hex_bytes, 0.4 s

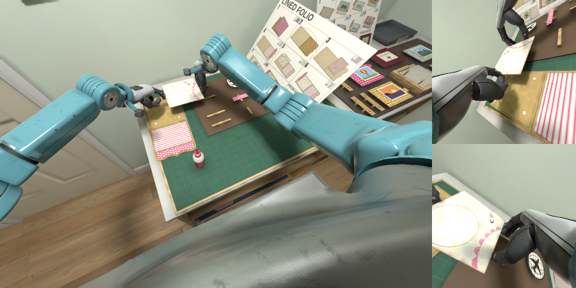R -61 455 534, -8 100 -3, -30 1 95, 50, tips 15 14 124, 21 79 125, 4 79 125. L -233 464 420, 2 100 9, -28 10 -95, 0, tips 32 -78 94, 29 -110 121, 5 -40 64. Base. Camera 531, 0 86 50, 100 0 0

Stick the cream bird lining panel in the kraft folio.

B3F71293180A81384A7AF80080080080080080080080080059CA928B47FA821842FFF8008008007F3810811800800800800800800
